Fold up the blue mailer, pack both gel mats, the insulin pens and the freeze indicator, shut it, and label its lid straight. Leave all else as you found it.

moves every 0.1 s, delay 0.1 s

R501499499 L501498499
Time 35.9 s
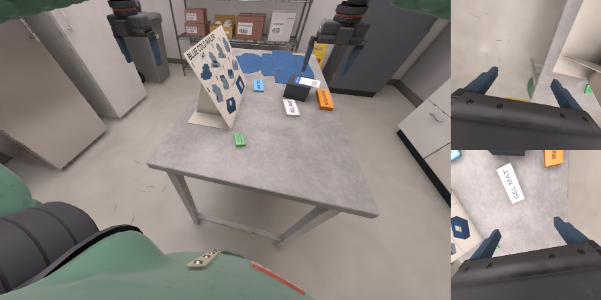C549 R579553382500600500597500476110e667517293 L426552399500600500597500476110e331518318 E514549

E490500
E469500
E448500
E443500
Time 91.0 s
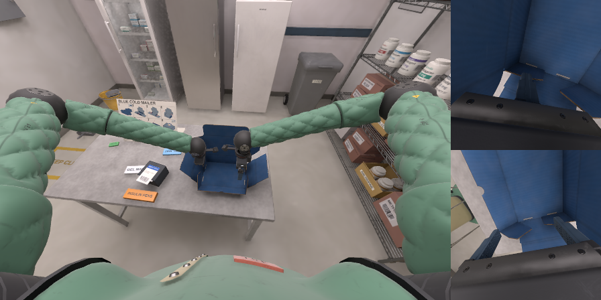C549 R521670362500600501509499600110e634561347 L466685388503594533492533406000e362564343 E500549

R519505486
hold
hold
hold
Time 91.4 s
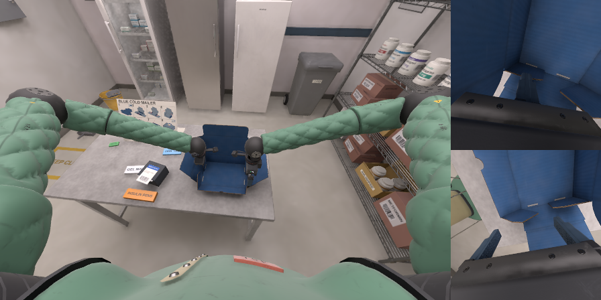C549 R530671355500600500509500600110e642561341 L466684389502594533492533406000e361564344 E500549

R500521499
R501539500
R502529505e490517505
R501508513500500500480
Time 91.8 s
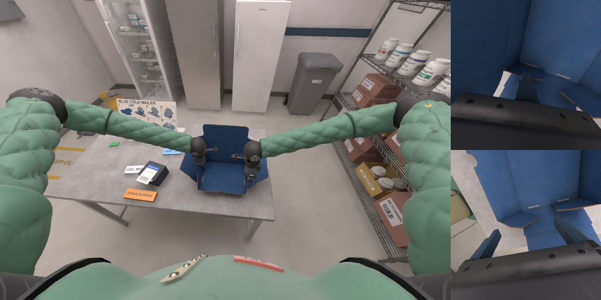C549 R530680356500600500509500600110e640566342 L466684389503594533492533406000e362564344 E500549

R499497518
R498496521500500500462
R498501524
R498505524
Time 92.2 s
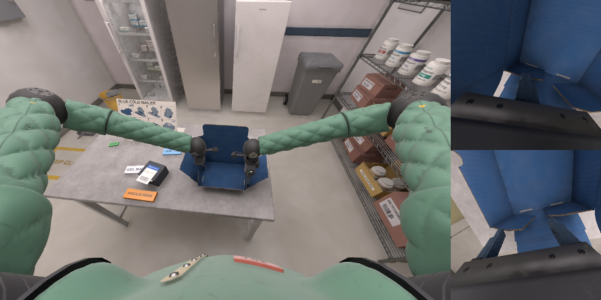C549 R530681363500600499508501600080e638566343 L466684389502594533492533406000e362564344 E500549

R500506521503500500500e491502506
R501506518505500500500
R501506511
R500506503
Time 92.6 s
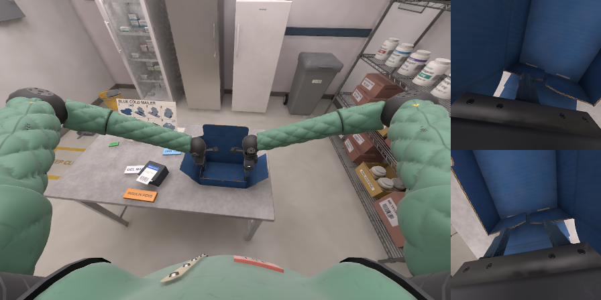C549 R529684372500600501508499600072e636566345 L466685388503594533492533406000e362564343 E500549

R501506502502501500500
hold
hold
L494487489498495499500
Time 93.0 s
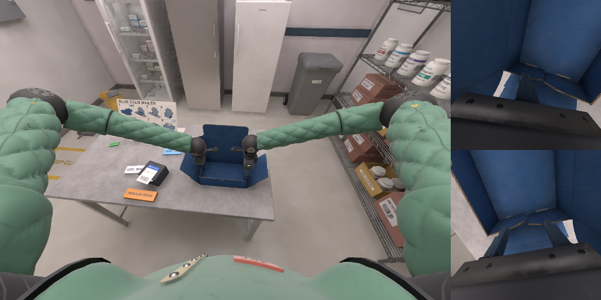C549 R529685374500600501509499600073e636567346 L466685389503594533492533406000e362564344 E500549

L488471481497488498500
L484466481496481497500
L480468483495475496500e482491486
L479473486495473496500e480491485
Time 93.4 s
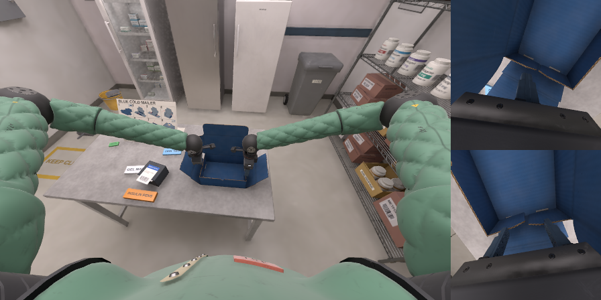C549 R529684373500600501509499600073e636567345 L461675383500596530509529405000e355561339 E500549

L476475487495473496500e480493483
L474478490495473496500
L471482492495473496540
L468488497495473496540
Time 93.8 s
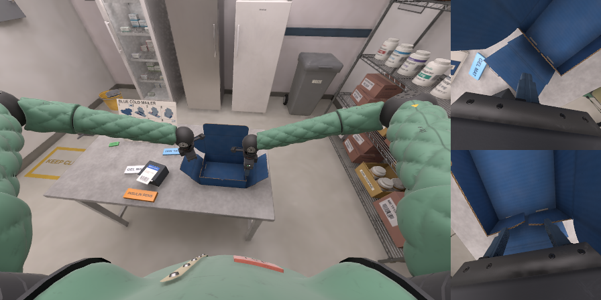C549 R530684374500600501509499600073e636567345 L451664378496598521549521415000e345557330 E500549

L465494501495473496540
L466498503495474496540e483501481
L466502504495473497540e488502485
L469509505495473497530e490507487
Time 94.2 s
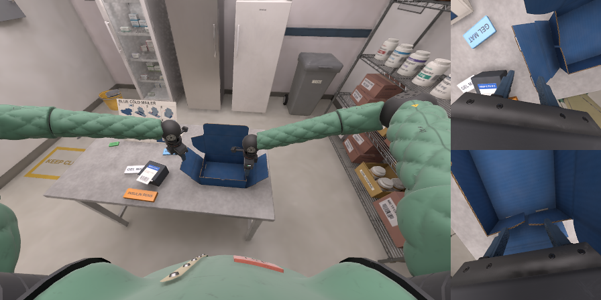C549 R530684374500600501508499600073e636567345 L436661378495599512580511441055e335557319 E500549

L475518505495473496500e495513492
L485527504495473496500e501516500
L499527503496476496500
L524510499498485498500
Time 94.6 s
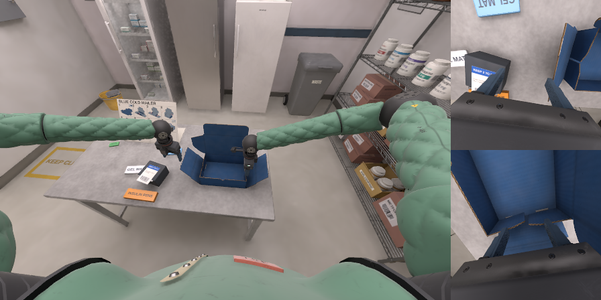C549 R530685374500600501508499600073e636567346 L425669380498600503597502478085e331562314 E500549

L546489495501495499500
L554483495e528500532
L550489494502500500500e530501532
L547495495502500500500e530505530
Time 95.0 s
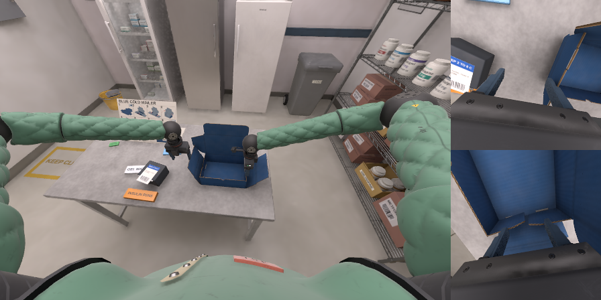C549 R530684374500600501508499600073e636567345 L438670379501600502600500491085e339564323 E500549

L542501496502500500500
L539505500503500500500
L535509505504500499500
R500506501 L532516505507501499500e526515519
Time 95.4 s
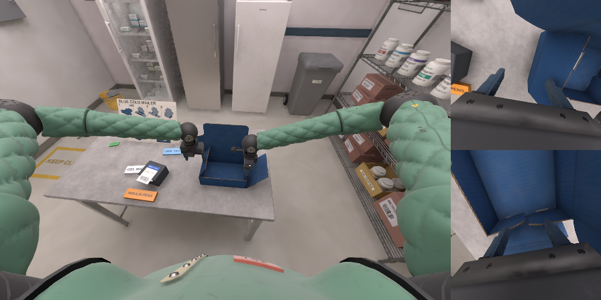C549 R530684374500600501509499600072e636567345 L459670378500600505600501492084e350567334 E500549

L528524504510501499500e524518516
L519528504511500498500
L511530503512500498495
L502530504511500499500
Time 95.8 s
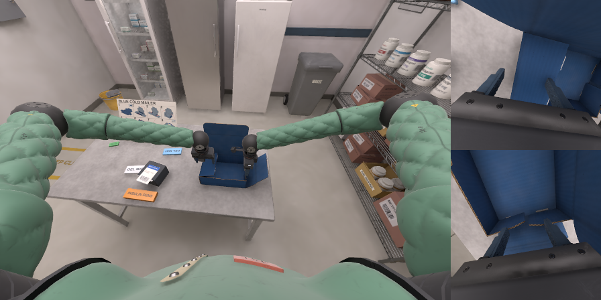C549 R529684374500600501509499600073e635567345 L470679381501598518600500491085e358574340 E500549

L497531505509500499476e505522498
L493529506506500499500e503518497
L490525507503500500480e502512498
L490519504e502508499
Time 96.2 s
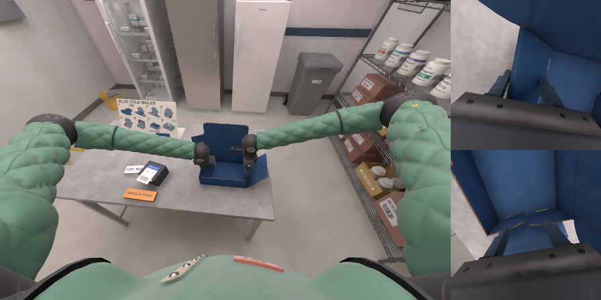C549 R529684374500600501509499600073e636567346 L470692383503595531600500491060e360583339 E500549

L493511502500500500476e502507499
L494505500
L498502499500500500490
L498501499500500500482
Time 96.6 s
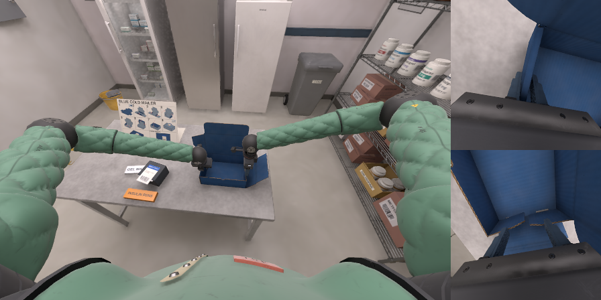C549 R530684374500600501509499600073e636567346 L467698385503595531600500491018e359585337 E500549

L500500499
hold
hold
hold
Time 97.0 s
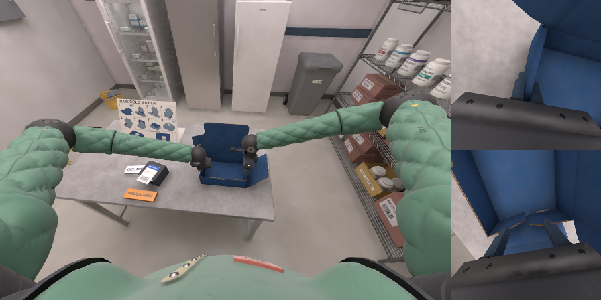C549 R529684374500600501509499600073e636567346 L466698385503595531600500491008e358585336 E500549

R508487497502506499500
R516470495502513500500
R520464492502520500500e522485485
R522468490501525500500e522487484
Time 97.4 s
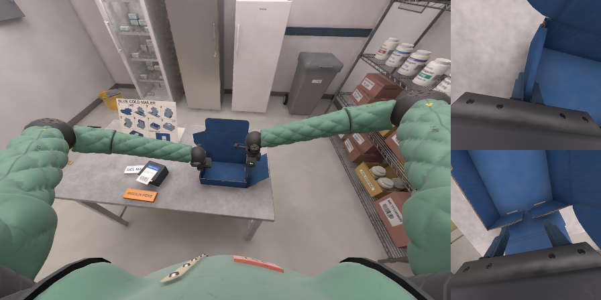C549 R534677372500600502522498598072e640564341 L466698384503595531600500491009e358585335 E500549

R523474490500527500500e523493482
R525478491500527501500e523495480
R529482491500527501500
R531485493499528500513
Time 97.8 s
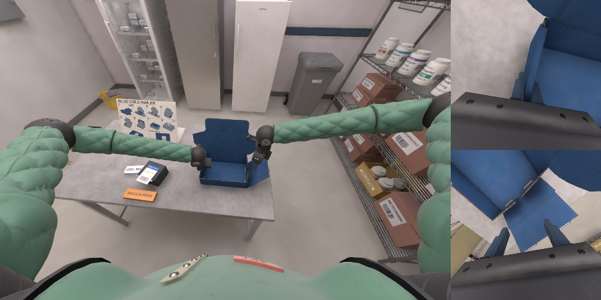C549 R544666369500600503559497581072e652559333 L466698384503595531600500491008e357585336 E500549

R532492495499527500500
R534496496499527500500e522500476
R535499496499527501500e519502476
R533502497500527500500e518505477
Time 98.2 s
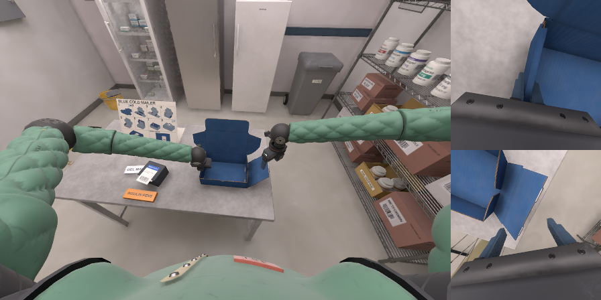C549 R559663367501600501587499549085e663558320 L466698384503595531600500491008e357585336 E500549

R530510498500527500500e513507482
R524518500500527500500
R514526502499527500500
R501527502499525500500
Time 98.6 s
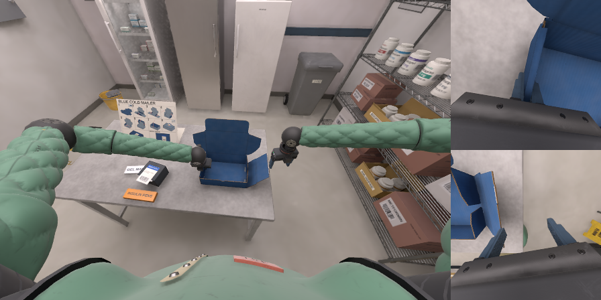C549 R571669367500600500600500509085e671561310 L465698384503595531600500491008e357585336 E500549

R475507504501515500500e483509523
R452485505502505500500e473501536
R443479504502501500500e467502540
R447487503502500500500e466503538
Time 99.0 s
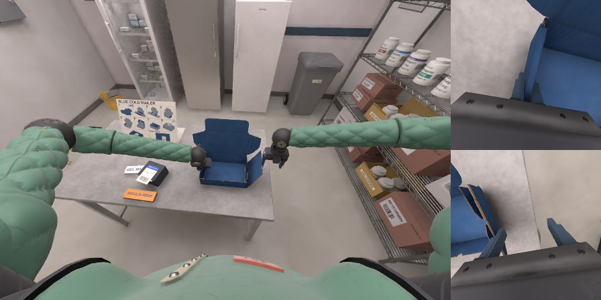C549 R558670369500600501600500490085e664564318 L465698384503595531600500491008e357585336 E500549

R450494504502499500500
R455500504502500500500 L500500499500499500500
R460505507503500500500
R467509511504500500500e468510526
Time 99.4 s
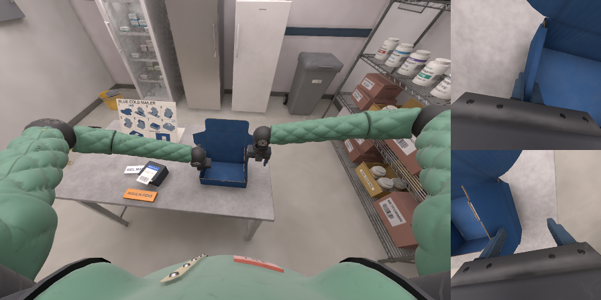C549 R538669371500600504599500490085e651567332 L466698384503595531600500491008e358585336 E500549

R470516511507500500500
R473524509511500499500 L500500498
R483528506512500499500
R492529505512500499495
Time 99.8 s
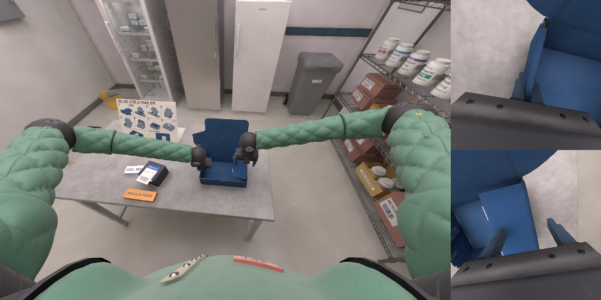C549 R525678376502599516600500490085e639573341 L466698384503595531600500492008e358585336 E500549

R499531505511500499500e489521503
R504530505509500500475e493519500
R508529504505500500500e497519497
R512527504502500499477e498516497
